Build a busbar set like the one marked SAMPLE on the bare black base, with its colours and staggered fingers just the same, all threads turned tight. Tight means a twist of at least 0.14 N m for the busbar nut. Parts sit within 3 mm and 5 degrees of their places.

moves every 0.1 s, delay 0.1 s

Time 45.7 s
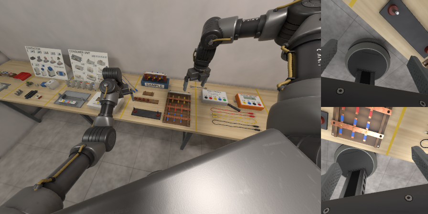C553 R548616372500600500595500532110e596526340 L437642365500600500595500532110e436612291

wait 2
L500500501500501501500
L500500502501502502500
L501499503502504503500
L501499504503505504500
L502499506504506506500
L503499508505508507500e502501499
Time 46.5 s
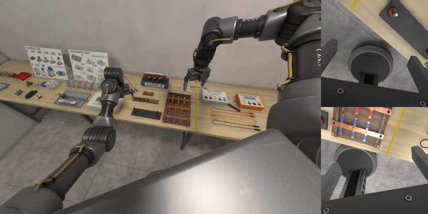C553 R548616372500600500595500532110e596526340 L438642366496600502596503527110e436612291

L505498509506510508500e503501499
L507498510507511508500e503501499
L509498511508513508500e501501499
L511496513510515508500
L514490517513518509500e497498501
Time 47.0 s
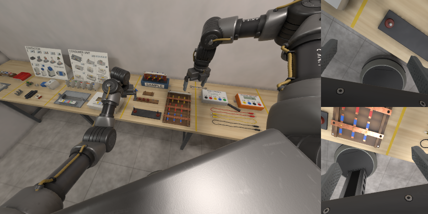C553 R548616372500600500595500532110e596526340 L440641370484598514598514512110e436612291

L516478525518522511500e491493505
L519459535525528513500e480485511
L522442540530534515500e467477515
L525434534529537516500e457468517
L525436524524537516500e452459518
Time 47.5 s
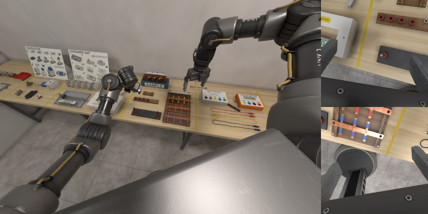C553 R548616372500600500595500532110e596526340 L449627384479581554591536480110e429607294

L521444513519535515500e449452515
L514455503513533514500e447445512
L506467494507531515500e446441507
L495481485501529516500e448437501
L481495477495525516500e450435495
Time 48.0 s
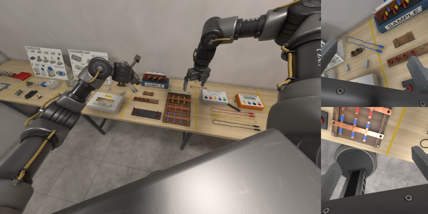C553 R548616372500600500595500532110e596526340 L458602390502558581556566451110e405584301

L466505469489521515500e451434489
L452512461484516515500e454435484
L441516454480512514500e459439478
L434516449478507511500e463441473
R500500499 L430515443477502509500e466446469
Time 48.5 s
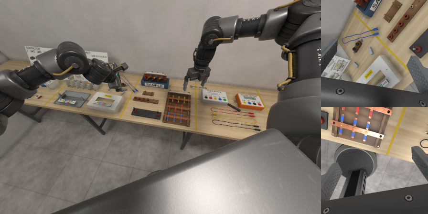C553 R548616372500600500595500532110e596526340 L441605374510574566519564425110e382553295

L429512439476499507500e469451466
L433509436476496505500e474457466
L439505436478494503500e478462466
L446502436479493502500e480468466
L454501439481492500500e483474468
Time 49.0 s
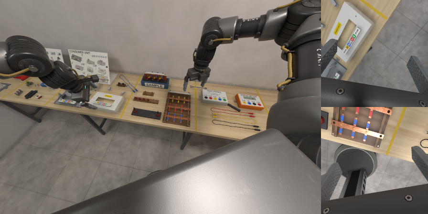C553 R548616372500600500595500532110e596526340 L408611344500594533516533407110e367531279

L463499444483492499500e486479471
L472498452485492498500e488484475
L479498459488494498500e492487480
L485498468491495498500e494490484
L490498478493496498500e496493489
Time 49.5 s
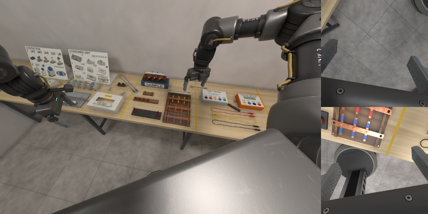C553 R548616372500600500595500532110e596526340 L390611318499600506529507404110e360522265

L495498487
hold
hold
hold
hold
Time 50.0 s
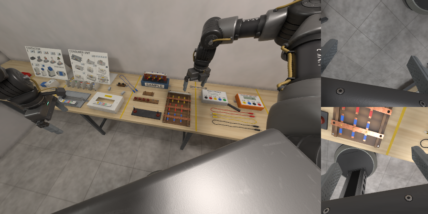C553 R548616372500600500595500532110e596526340 L387611311500600500532500405110e359520261

L500500500
B503500497
B513500488
B527499475
R501502504 L501501505 B541499461
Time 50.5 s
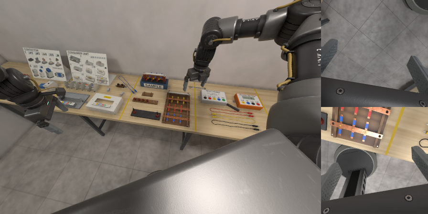C552 R548615372500600501595500532110e595526342 L387610312500600501532501405110e358520261

B551498452
B558497447
L501501504 B561497443
R502500499 B559497446
B553497451
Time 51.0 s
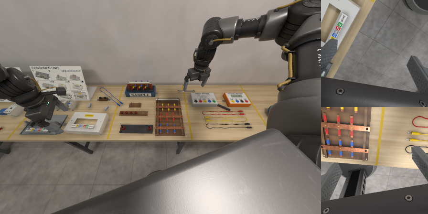C553 R548616371500600500595500532110e595526338 L388611311500600500532500405110e359520254

B544498458
B533499470
B520499483
R498498497 L499499495
hold
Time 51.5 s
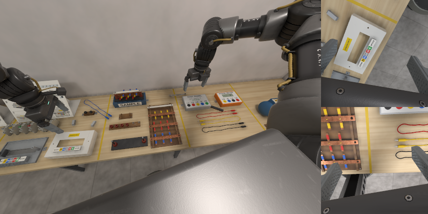C553 R548617371500600499595500532110e596526338 L387611311500600500532500405110e359520259

hold
R500498497
hold
hold
hold
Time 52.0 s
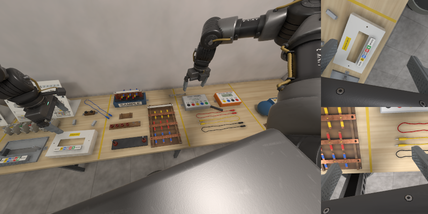C553 R548616372500600500595500532110e596526340 L387611311500600500532500405110e358520261

hold
hold
hold
hold
R500502501 L500502501
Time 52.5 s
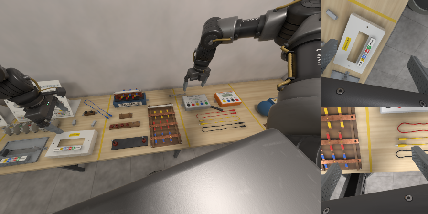C553 R548616372500600500595500532110e596526341 L387611311500600500532500405110e359520262

R500507501e500506500 L500506501e500506500
R500513500e500514500 L500513500e500514500
R500521499e500521500 L500521499e500521500
R500526500e500525501 L500526500e500525501
R500529500e500527501 L500529500e500527502
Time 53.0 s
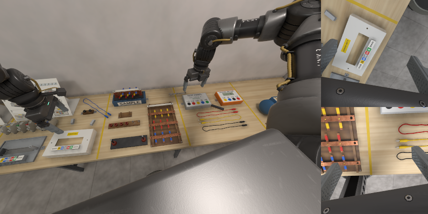C553 R548617372500600500595500532110e596525340 L387611311500600500532500405110e358519261

R500526501e500525500 L500526501e500525501
R500524500e500524500 L500524500e500524500
R500522499e500523500 L500522499e500523500
R500522499e500522500 L500522499e500523500
R500522500e500522500 L500522499e500522500
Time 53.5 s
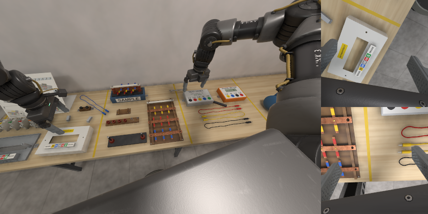C553 R548618372500600500595500532110e596526340 L387612311500600500532500405110e358520261

R500522500e500522500 L500522500e500522500
R500522500e500523500 L500522500e500522500
R500521500e500522500 L500521500e500522500
R500517500e500519499 L500517500e501519499
R500509499e500512498 L500509500e501512498
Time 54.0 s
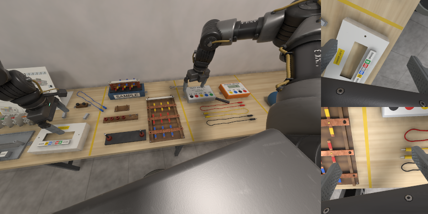C553 R548618372500600500595500532110e596526340 L387612311500600500532500405110e358520261

hold
hold
hold
hold
L500501500
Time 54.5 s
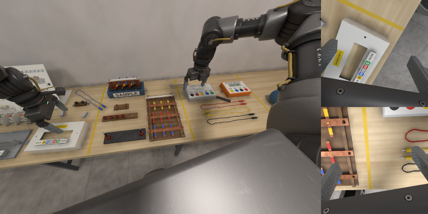C553 R548616372500600500595500532110e596526340 L387610311500600500532500405110e359520261

R499502500500499500460 L501502501500500500460
R496505498500496500460 L502506504500500500460
R490509494500491500460 L505513509500500500460
R480518489500482500460 L509525519500500500460
R470526485500473500460 L513534528500500500460
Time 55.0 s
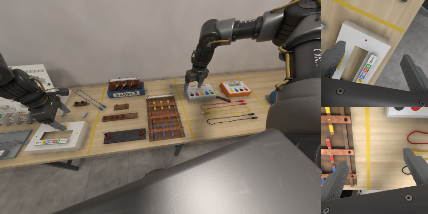C553 R545618370500600500592500540079e595526341 L389614314500600500532500405079e359521264

R462532482500466500469 L516540536500500500469
R457534479500461500500e462513516 L518542540
R456535477500459500500e459513515 L519543541500500500500
R456534476500459500500e455517514 L519542541
R456534476500460501500e454518511 L518542538
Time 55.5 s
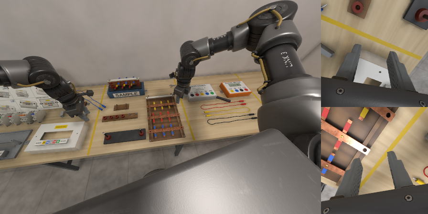C553 R526635360500600500552500586041e579533348 L397634332500600499532499405041e370534282

R456534477500460501500 L516540534
R462532480500465500500 L511535524
R468527483500470500500e464524504 L507526515
R477520487500479500500e479522503 L503516507
R487512492500487501500e489517501 L501507502
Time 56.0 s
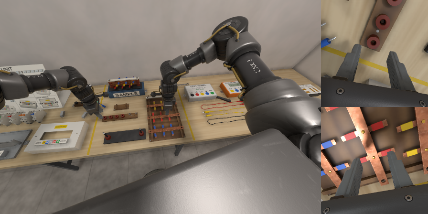C553 R507650350501600500494500600041e557542352 L403650344500600499532499405041e383548295

R494505496e498507501
R499502499500498500500e501503501
hold
hold
hold
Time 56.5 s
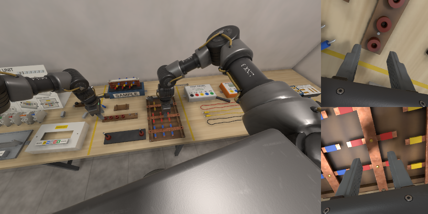C553 R505653349500600500486500599041e554548352 L403653345500600500532500405041e384550296

R500505500
R501511500
R501519499 L500500500
R500522500
R500520500
